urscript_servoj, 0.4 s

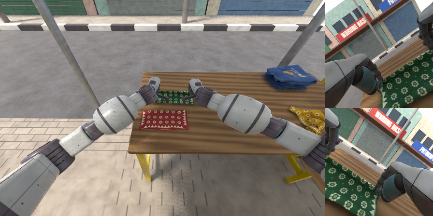R joints 73 45 -66 101 1 -56 73, 857 -193 851, 45 -3 -89, 89 -3 45, 0, tips 22 55 150, 29 70 154, 6 67 153. L joints 67 27 -55 96 -3 -58 58, 868 40 856, 46 -2 -89, -88 8 -46, 0, tips 22 -53 151, 30 -69 153, 6 -67 152. Torso joints 459. Base. Head 0 48. Camera 206 0 1415, 67 0 -74, 0 -100 0
servoj([1.2786, 0.7790, -1.1475, 1.7580, 0.0226, -0.9765, 1.2663]) # right
rq_move(255) # right
set_thumb([0.022, 0.055, 0.150]) # right
set_index([0.029, 0.070, 0.154]) # right
set_middle([0.006, 0.067, 0.153]) # right
servoj([1.1679, 0.4765, -0.9640, 1.6832, -0.0514, -1.0205, 1.0130]) # left
rq_move(255) # left
set_thumb([0.022, -0.053, 0.151]) # left
set_index([0.030, -0.069, 0.153]) # left
set_middle([0.006, -0.067, 0.152]) # left
set_torso([0.459])
set_base([0.000, 0.000, 0.0000])
set_head([0.0005, 0.8395])

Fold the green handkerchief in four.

servoj([1.2647, 0.7688, -1.1433, 1.7352, -0.0122, -0.9544, 1.2808]) # right
set_thumb([0.025, 0.072, 0.143]) # right
set_index([0.029, 0.056, 0.148]) # right
set_middle([0.006, 0.062, 0.150]) # right
servoj([1.1602, 0.4711, -0.9628, 1.6648, -0.0775, -0.9962, 1.0228]) # left
set_thumb([0.025, -0.071, 0.144]) # left
set_index([0.029, -0.054, 0.147]) # left
set_middle([0.007, -0.063, 0.150]) # left
set_base([0.000, 0.000, 0.0003])
set_head([-0.0020, 0.8400])
